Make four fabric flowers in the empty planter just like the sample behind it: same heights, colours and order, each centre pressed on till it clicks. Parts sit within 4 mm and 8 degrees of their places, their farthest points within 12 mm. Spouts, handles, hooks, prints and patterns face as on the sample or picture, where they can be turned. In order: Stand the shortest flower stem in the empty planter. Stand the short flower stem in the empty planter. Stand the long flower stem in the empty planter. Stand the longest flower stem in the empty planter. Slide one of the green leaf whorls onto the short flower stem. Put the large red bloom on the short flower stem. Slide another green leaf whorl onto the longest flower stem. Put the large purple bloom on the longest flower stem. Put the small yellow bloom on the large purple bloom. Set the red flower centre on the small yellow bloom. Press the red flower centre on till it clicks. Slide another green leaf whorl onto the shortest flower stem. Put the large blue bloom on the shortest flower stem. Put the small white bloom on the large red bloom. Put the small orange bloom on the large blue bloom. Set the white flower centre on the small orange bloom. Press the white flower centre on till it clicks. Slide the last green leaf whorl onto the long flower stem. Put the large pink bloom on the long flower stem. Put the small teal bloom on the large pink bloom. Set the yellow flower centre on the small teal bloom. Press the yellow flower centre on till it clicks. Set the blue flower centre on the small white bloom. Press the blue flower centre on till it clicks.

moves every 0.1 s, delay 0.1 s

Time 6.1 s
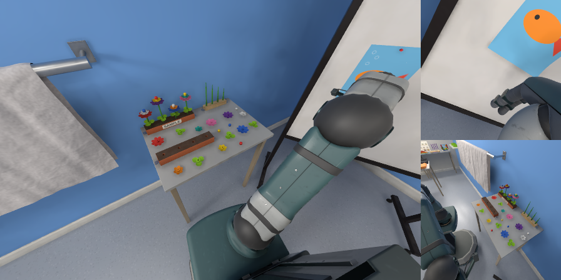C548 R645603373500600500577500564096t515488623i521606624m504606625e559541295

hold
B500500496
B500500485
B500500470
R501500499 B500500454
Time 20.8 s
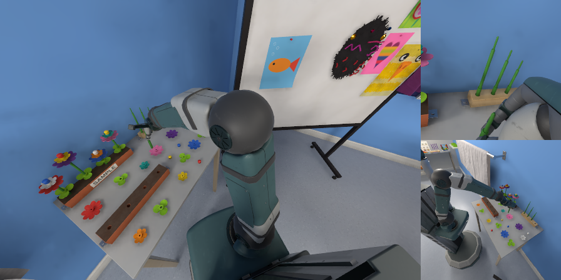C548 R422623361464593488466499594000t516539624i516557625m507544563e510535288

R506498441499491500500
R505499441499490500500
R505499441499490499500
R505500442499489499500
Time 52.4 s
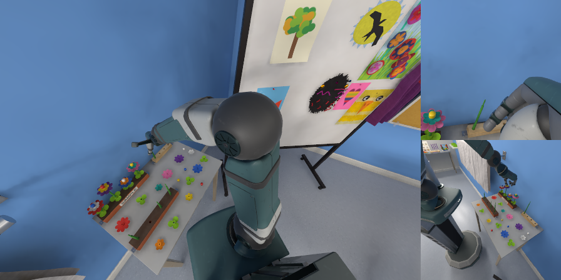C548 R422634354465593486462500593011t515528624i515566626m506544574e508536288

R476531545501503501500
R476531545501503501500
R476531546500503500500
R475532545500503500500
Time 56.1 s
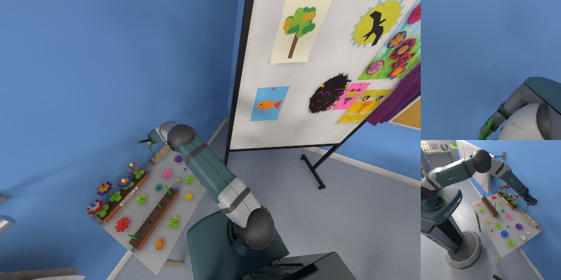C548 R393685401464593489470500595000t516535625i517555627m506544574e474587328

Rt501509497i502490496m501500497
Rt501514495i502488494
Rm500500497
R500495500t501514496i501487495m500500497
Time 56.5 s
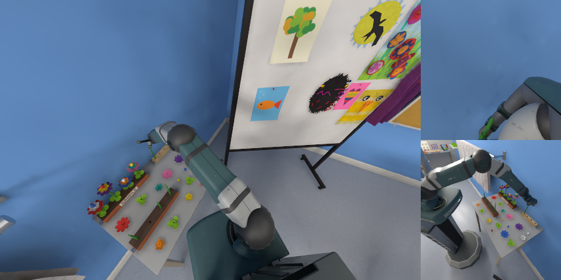C548 R393685401464593489470500595000t515536624i517554625m507544572e474587328

R500488500t502513496m500500497
R500482499m500500497
R501480496m500500497
R504483485499499500500
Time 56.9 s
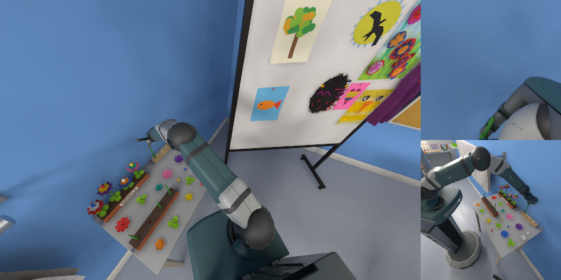C548 R393680401464593489470500595000t515536624i516554626m506544568e474584327

R507488470500498500500m500500497
R510492457500496500500
R512493449500495500500m500500497
R512494445499495499500
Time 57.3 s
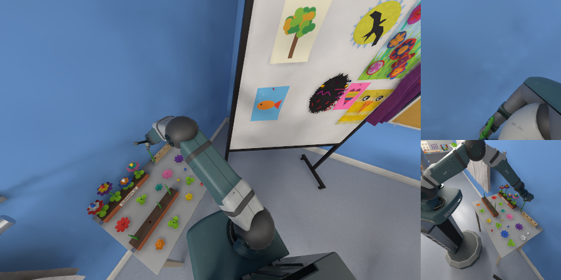C548 R397675388464593488467499594000t515536624i516554626m506544565e476574322

R512496443499494499500
R512497443500494500500m500501499
R512497443500494500500
R512497442499493500500
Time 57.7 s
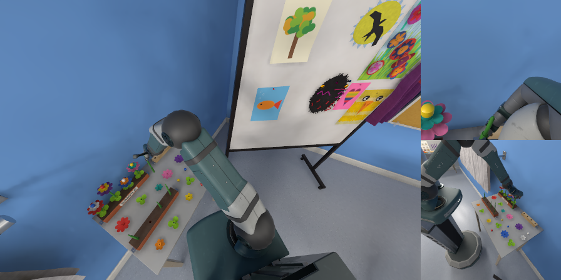C548 R402673365465593485459499591000t515536624i516554626m506545563e479561312

R511496443499493499500
R511497443499492499500
R511497443500492500500
R511498442500491500500
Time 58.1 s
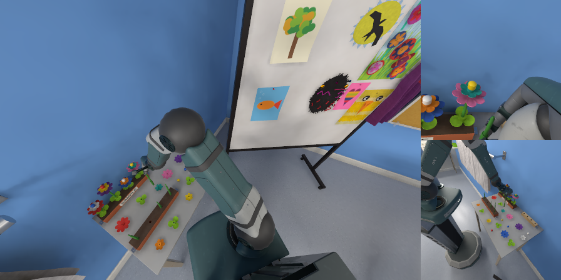C548 R407672342468593482450500587000t515536624i516554626m506545563e483553302

R511498442499491500500
R511498442499491499500
R511498442499490500500
R511499443500489500500
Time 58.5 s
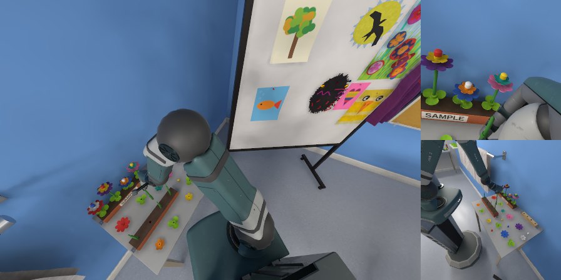C548 R413671319470593478440500580000t515536624i516554626m506545563e485547293

R511500444500489500500
R509501452499490500500
R506501465499493500500
R503502479499496500500
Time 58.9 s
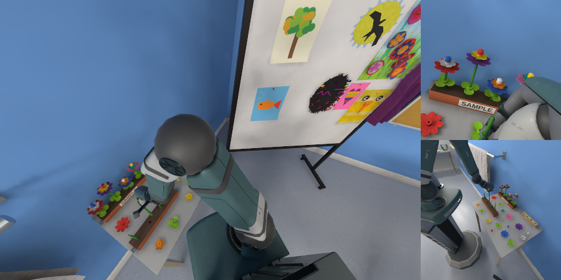C548 R417671299473593474429499571000t515536624i516554626m506545563e488543284

R501501490
hold
hold
hold
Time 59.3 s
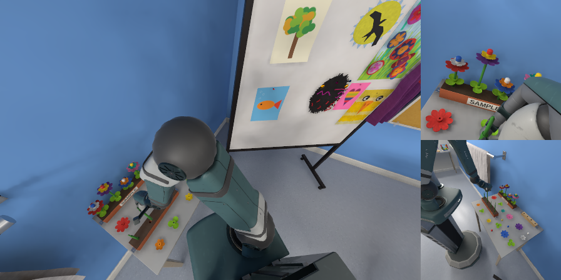C548 R418671295474593473428500569000t515536624i516554626m506545563e488543282

R496502497500499500500
R494505495500498501500
R494508495
R496509496500499501500
R498507498t503513496
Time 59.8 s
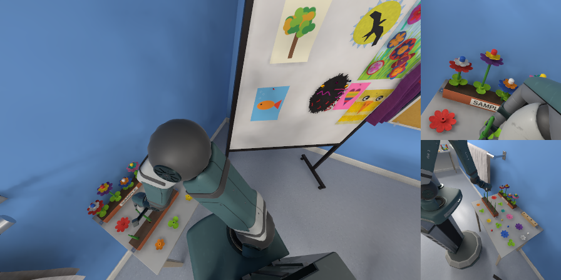C548 R416673294474592472426499568000t515536624i516554626m506545563e485544282

R499506499500500501500
R500506500
R501509500
R500512500
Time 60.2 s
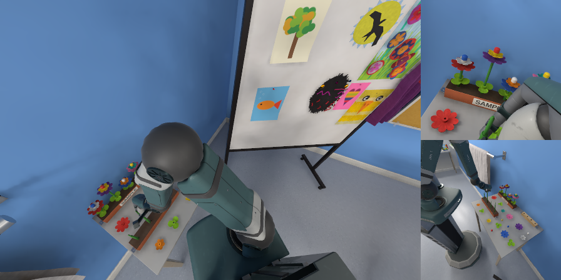C548 R416676293473592472426499568000t515536624i516554626m506545563e482547283

R500515500
R500515500
R500512500
R501507500
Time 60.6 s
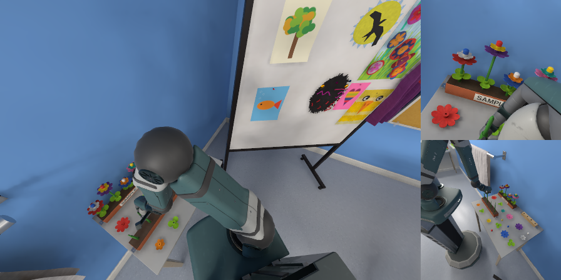C548 R416682293473592472426499568000t515536624i516554626m506545563e477550284

hold
hold
hold
hold
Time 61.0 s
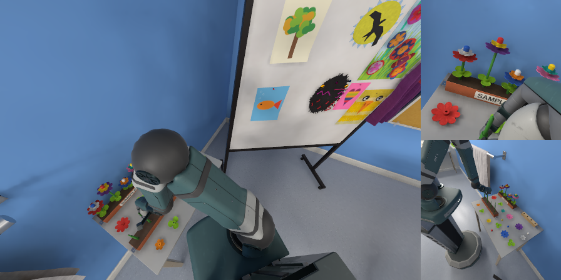C548 R416684293473592472426498568000t516536624i516554626m506545563e475552285

Rt502507498i501496498
R500500500t501489503i499516503m500500502
Rt499469503i497533502m500499507
Rt498459500i497546498m500499509
Rt500466498i500535496m500499505
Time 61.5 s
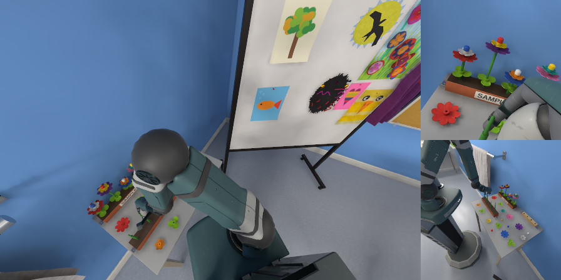C548 R416684293473592472426499568025t516519628i514575629m506544567e475552285

Rt500476496i501522496m500500502
Ri502510498m500500503
hold
Rm500500503
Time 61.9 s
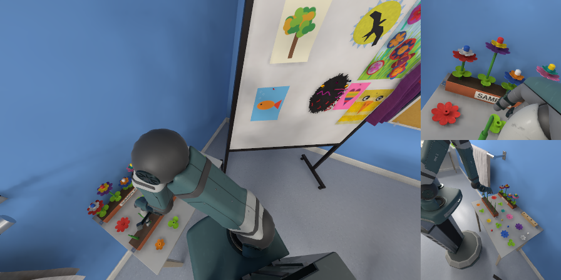C548 R416684293473592472426498568070t515489624i515606624m506544572e475552285

hold
hold
hold
hold
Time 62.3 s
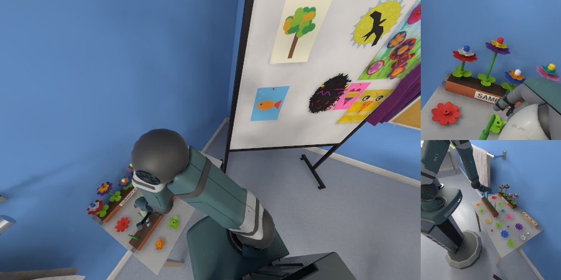C548 R416684293473592472426498568071t515488623i515604624m506544574e475552285

hold
hold
hold
hold
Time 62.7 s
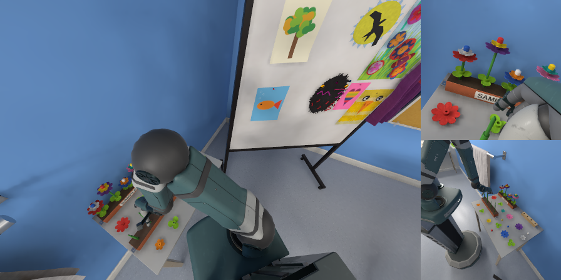C548 R416684293473592472426498568071t515488623i515604624m506544574e475552285

hold
hold
hold
hold
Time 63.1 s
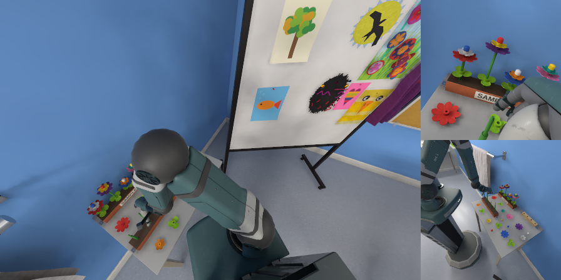C548 R416684293473592472426498568071t515488623i515604624m506544574e475552285

hold
hold
hold
hold
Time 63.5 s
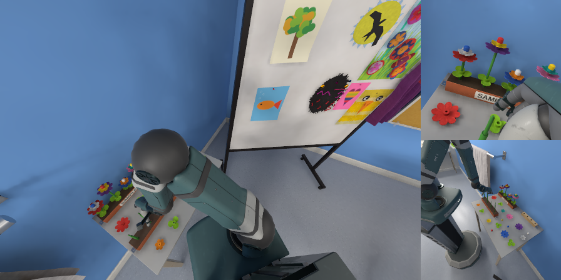C548 R416684293473592472426498568071t515488623i515604624m506544574e475552285

hold
hold
hold
hold
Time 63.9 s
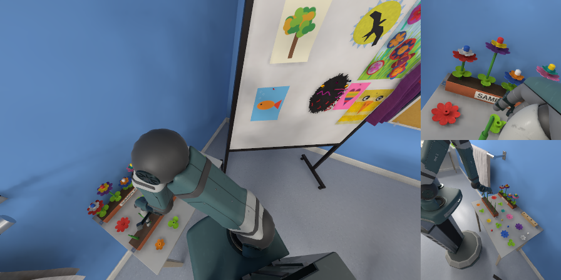C548 R416684293473592472426498568071t515488623i515604624m506544574e475552285

hold
hold
hold
hold
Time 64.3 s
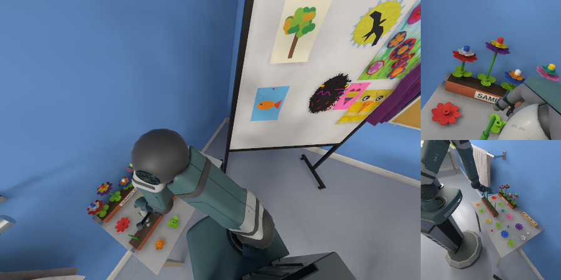C548 R416684293473592472426498568071t515488623i515604624m506544574e475552285

hold
hold
hold
hold
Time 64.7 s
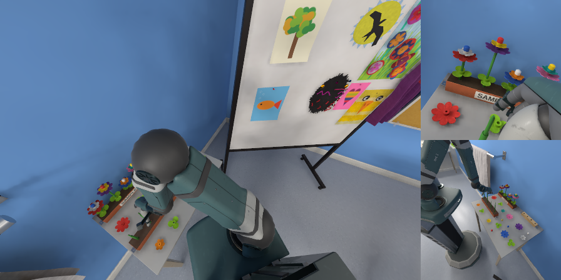C548 R416684293473592472426498568071t515488623i515604624m506544574e475552285

hold
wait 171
Rt500515501i499487501
Rt500516501
Rt500514499i500488500
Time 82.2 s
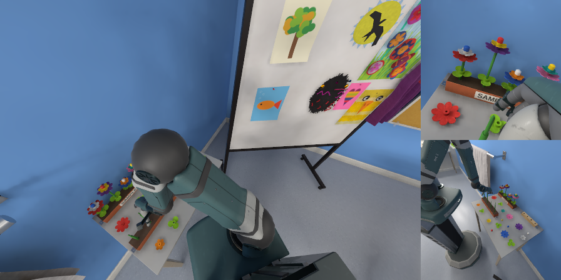C548 R416684293473592472426498568067t515490624i515602625m506544574e475552285

Rt500509494i500490490
Rt501511487i501488484
Rt501511484i501489483
Rt501509487i502491490
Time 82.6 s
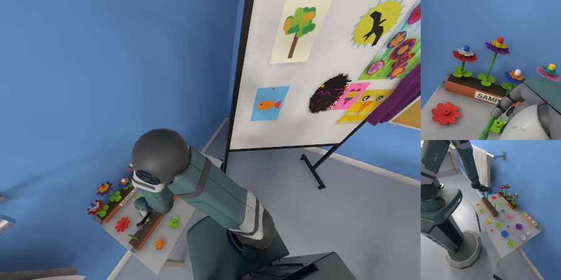C548 R416684293473592472426498568039t515509619i515582618m506544574e475552285

Rt501511493i501490497
Rt500510498i501489500
Rt501510499i500495500
Rt500505500i500498500
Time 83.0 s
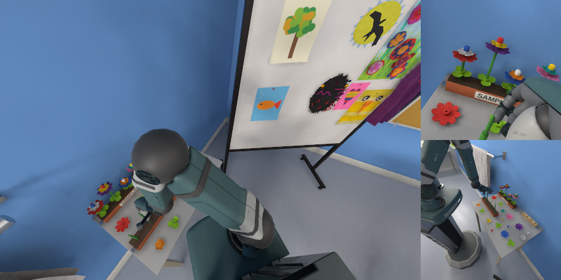C548 R416684293473592472426498568020t517522607i517570608m506544574e475552285

Rt500499499i501497498m500500499
Rt500497500i501497500m499500500
Rt500501500i500498500
Rm500500501
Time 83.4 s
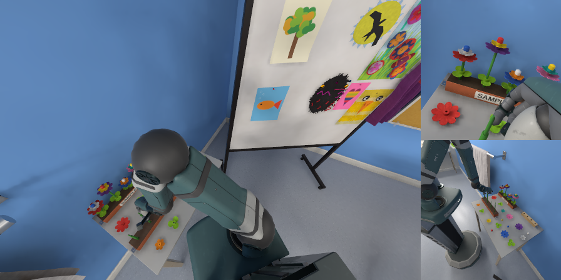C548 R416684293473592472426498568015t517525606i518566607m506544574e475552285

Rt500501499i500498499
Rt501506498i501493497m501500498
Rt500502499i500498499m500500499
R500498500t501506499i501496499m500500498
